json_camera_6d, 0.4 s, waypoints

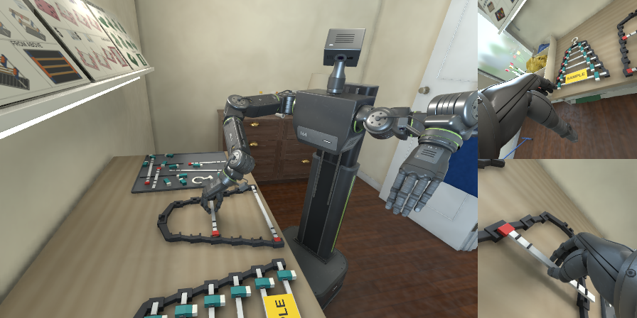R -94 178 761, -6 90 43, -98 4 -22, 9, tips 13 27 105, 20 49 106, 5 49 105, -8 34 53, -18 33 48. L 341 81 456, -4 90 43, 78 -24 58, 81, tips 13 10 103, 18 -89 104, 3 -90 105, -11 -90 102, -24 -88 86. Base. Camera 523, 4 -91 -42
{"right": {"position": [-0.094, 0.178, 0.761], "rotation": [0.212, 0.434, -0.876, -0.976, 0.043, -0.215], "gripper": 0.009, "thumb": [0.013, 0.027, 0.105], "index": [0.020, 0.049, 0.106], "middle": [0.005, 0.049, 0.105], "ring": [-0.008, 0.034, 0.053], "little": [-0.018, 0.033, 0.048]}, "left": {"position": [0.341, 0.081, 0.456], "rotation": [-0.627, -0.351, 0.695, 0.778, -0.242, 0.579], "gripper": 0.081, "thumb": [0.013, 0.010, 0.103], "index": [0.018, -0.089, 0.104], "middle": [0.003, -0.090, 0.105], "ring": [-0.011, -0.090, 0.102], "little": [-0.024, -0.088, 0.086]}, "base": [0.000, 0.000, 0.000]}

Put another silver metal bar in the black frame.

{"right": {"position": [-0.093, 0.184, 0.762], "rotation": [0.212, 0.443, -0.871, -0.975, 0.041, -0.216], "gripper": 0.000, "thumb": [0.013, 0.031, 0.104], "index": [0.020, 0.046, 0.106], "middle": [0.005, 0.047, 0.105], "ring": [-0.008, 0.034, 0.053], "little": [-0.018, 0.033, 0.048]}, "left": {"position": [0.341, 0.081, 0.456], "rotation": [-0.627, -0.351, 0.695, 0.778, -0.242, 0.579], "gripper": 0.081, "thumb": [0.013, 0.010, 0.103], "index": [0.018, -0.089, 0.104], "middle": [0.003, -0.090, 0.105], "ring": [-0.011, -0.090, 0.102], "little": [-0.024, -0.088, 0.086]}, "base": [0.000, 0.000, 0.000]}
